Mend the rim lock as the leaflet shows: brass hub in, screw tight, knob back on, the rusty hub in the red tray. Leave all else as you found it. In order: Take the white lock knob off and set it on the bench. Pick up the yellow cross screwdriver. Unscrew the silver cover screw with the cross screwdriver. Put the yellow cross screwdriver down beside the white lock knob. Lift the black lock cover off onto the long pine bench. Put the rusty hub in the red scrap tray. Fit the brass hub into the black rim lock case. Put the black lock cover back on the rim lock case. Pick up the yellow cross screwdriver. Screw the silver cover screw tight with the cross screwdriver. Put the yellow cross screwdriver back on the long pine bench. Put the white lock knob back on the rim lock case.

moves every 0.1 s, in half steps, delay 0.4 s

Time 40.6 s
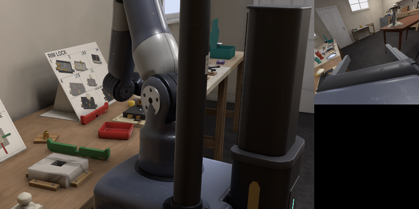C516 R521565546578506562563498422110e481478503

hold
B500497500
B499489500
B498478500
B498468500
B497458500
B496450501
B496443501
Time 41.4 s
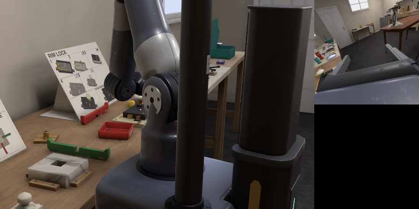C516 R524565550578506562563498422110e484478507

B496438500
B495434500
B495433501
B495435501
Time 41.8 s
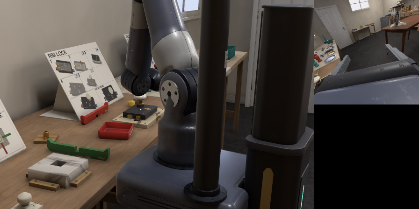C516 R534565565578506563563498422110e492478519

B495435500
B496439500
B497446500
B497452500
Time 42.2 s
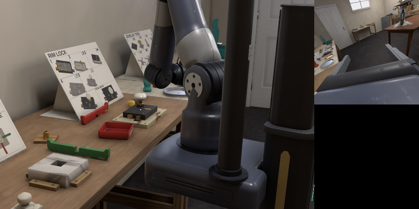C516 R551565591578506563563498422110e511478548

B497463500
B498472501
B498482501
hold
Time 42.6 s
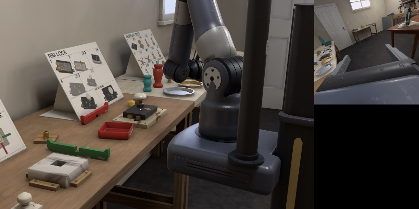C516 R565566612578507563563498422110e524478568

hold
hold
hold
hold
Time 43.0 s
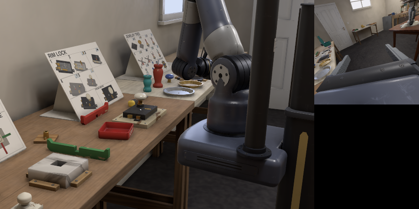C516 R570566619578507563563498422110e529478575

R480512508510514520462
R458524519521530540500
R452528521525538550500
R458528517525542552500
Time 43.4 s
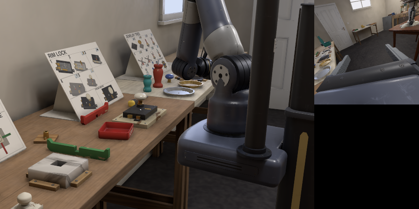C516 R569565618578506563563498422110e529478575

R464526512523546554500
R466524510521546554500
R466524510519546552500
R466522510517548552500
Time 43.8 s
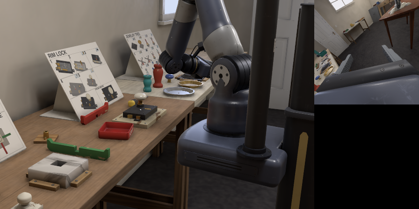C516 R561570622586522547541525412087e528478574

R466520508517548550500
R466520508515548548500
R464522508513550548500
R464520510511550548500
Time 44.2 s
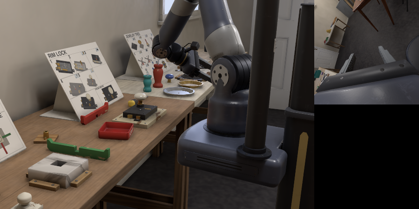C516 R552577624582554518488548413072e533476574

R464518510511550546500
R464516510509552544500
R462516509507554544500
R460516511505556544500
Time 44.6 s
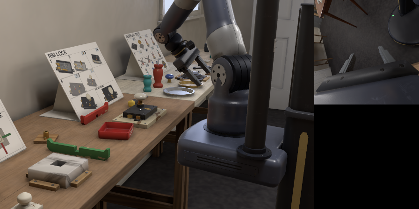C516 R544581626561580497441543432072e538476575

R460514513503556542500
R460514513501558542500
R460512513497558542500
R460512513495560540500
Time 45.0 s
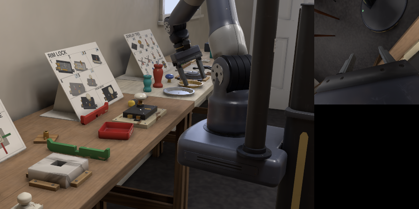C516 R537585628532593485412524460072e541476577

R460512515493560538500
R460510515491562538500
R460508515489562538500
R460508517485564538500
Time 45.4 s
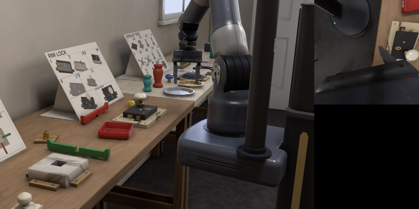C516 R528587631494598479400495503072e546476580

R460510519480564536500
R458510519478564534500
R458510521476566534500
R458510521472568534500
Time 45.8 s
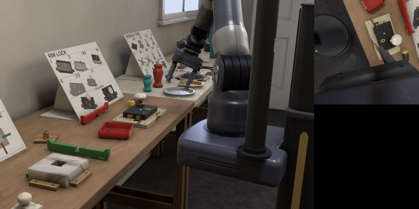C516 R518590636454587484422469554072e552479586

R456512523468570532500
R454514525466570530500
R450520527464570530500
R450524525464566528500
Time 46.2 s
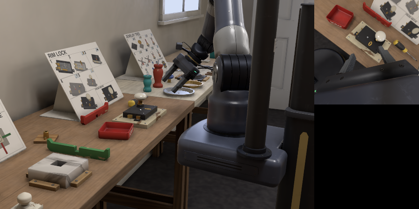C516 R509592640429570499467468589072e553482592

R456524519472548518500
R464520512484526510500
R480512506
R494504500
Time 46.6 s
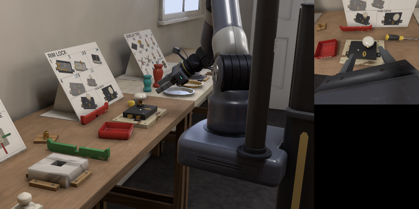C516 R498596647420556522522492597072e550487598

hold
hold
hold
hold
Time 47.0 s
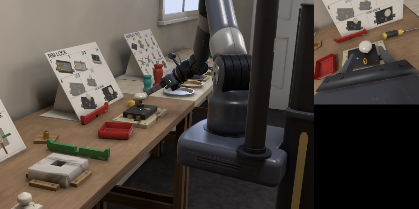C516 R494599649421555527533500594072e546490600

R500498498
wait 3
R480512504500502500500
R460526509
R446536511500502502500
R446538513500502502500
R456530511
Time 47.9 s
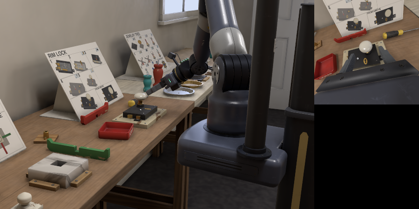C516 R494599649421555527533500595072e546490600

R470520506
R488508502
hold
hold
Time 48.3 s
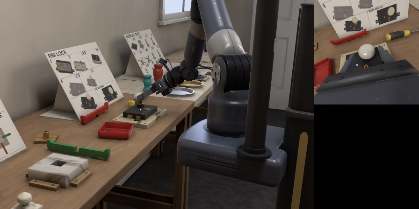C516 R482607651421554528534501594072e537497606

R500498498500500500460
R500498498500500500460
R500498500500500500460
R502500500500500500460
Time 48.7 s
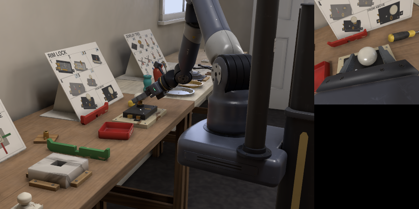C516 R479609652421554528534501594072e535499606

R502500498500500500460
R502500498500500500490
R502500498500500500490
R500500498500500500490
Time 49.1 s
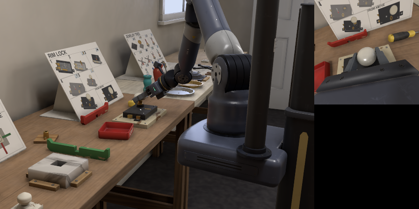C516 R479609652421554528534501594051e535499606

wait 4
R500466500
R502434502498500498500
R506426508496500486500
R508442516492500474500
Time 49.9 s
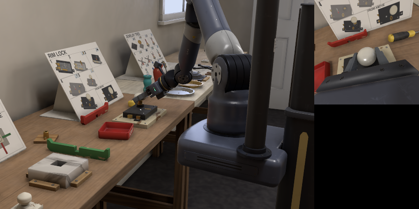C516 R479609652421554529534501594051e535499606

R512464528490500468500
R516486536488500466500
R519504540488500466500
R519510540488502464500
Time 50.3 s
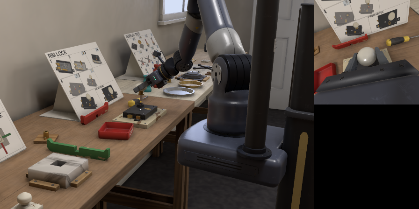C516 R480596654426562526534501594051e538488596

R523518544487500460500
R525526552485500456500
R529540558483500450500
R533548560481500446500
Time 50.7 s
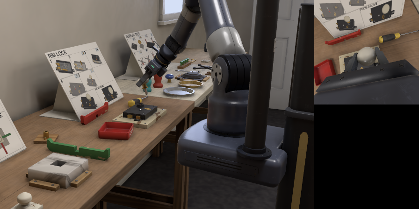C516 R483595661442579520534501594051e537487595

R533552558481502446500
R531556552483502450500
R527560544485500454500
R522562534487500460500
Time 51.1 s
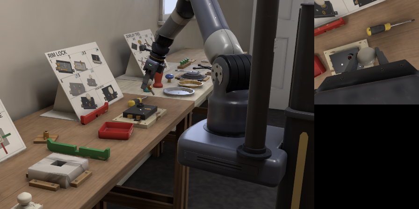C516 R490604674477597507534501594051e530500605

R514562520490500470500
R508556508494500482500
R504534500498498492500
hold
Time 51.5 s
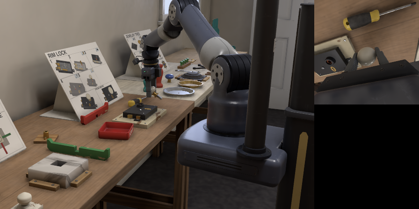C516 R495615684508600497535500594051e523518615

R500498498500500500500
hold
hold
hold
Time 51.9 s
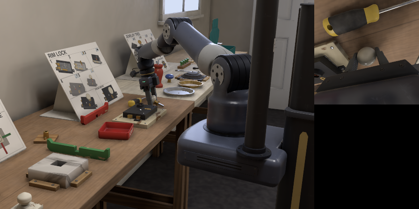C516 R497624686520598493534500594051e519535620

R500500498
R500502498
R502504498
R502504498
R502504498
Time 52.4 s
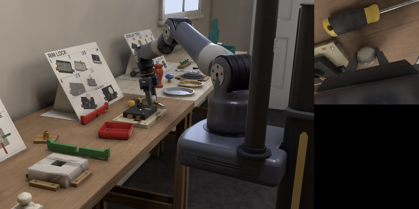C516 R496624686520598492534500594051e518535620

R500504498
R500506498
R502498498
hold
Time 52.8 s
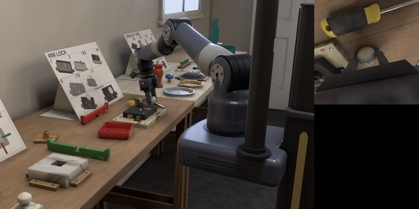C516 R496626686520598492534500594051e518536620

hold
hold
hold
hold
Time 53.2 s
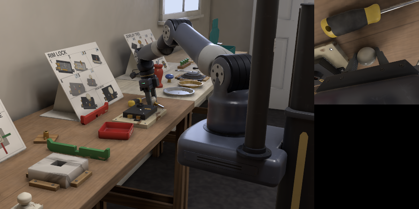C516 R497626686520598492534500594051e518536620

R500498498500500500513
hold
hold
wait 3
R502464500
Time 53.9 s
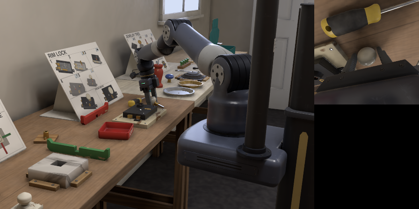C516 R496626686520598492534500594064e518536620

R502432500500498500490
R500420500500486500500
R500432498498468500500
R498448500496438500500
R494466502494412500500
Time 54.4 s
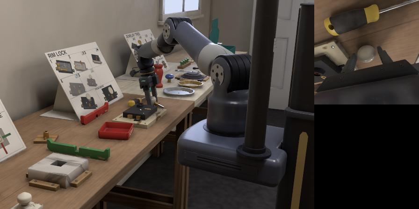C516 R496621686520598493534500594064e518535619

R492480504492402498500
R492486504490402494500
R492490506490402492500
R488492504490400490500
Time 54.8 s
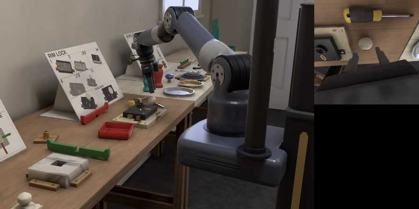C516 R496607686521598499490503599054e519523615

R488494504490402488500
R488494504490402486500
R490496506488402484500
R488498506488402482500
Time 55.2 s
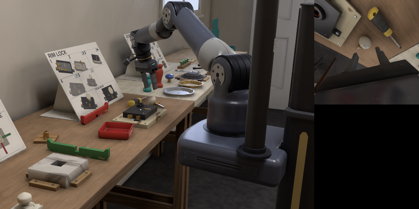C516 R493605688523597508426512566054e517520613

R486500506488402480500
R486500504488402478500
R488500504488402476500
R486500506488404474500
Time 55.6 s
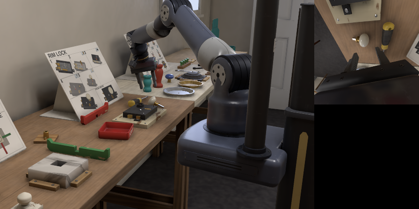C516 R491605689524595518403525498054e516518611

R484500506488404472500
R484502504488404472500
R486502504488404470500
R484502506490406468500
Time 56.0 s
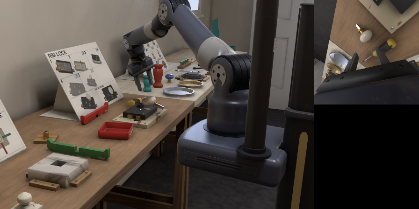C516 R488605691524594525429535439054e514517610

R482504506490406464500
R482506506490406464500
R482506506489406462500
R480506506489408460500
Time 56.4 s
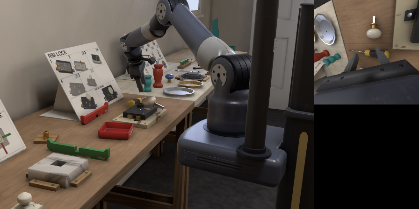C516 R484606692523591534495536407054e513517608

R476508506491412460500
R478508506494420464500
R488506502496452480500
hold
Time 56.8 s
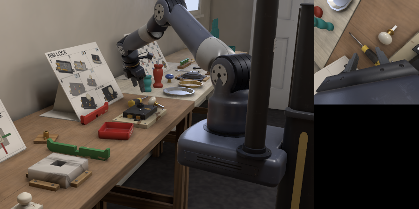C516 R479608694521588542571516432054e510518607

R502498500500498500500
hold
hold
R498516488
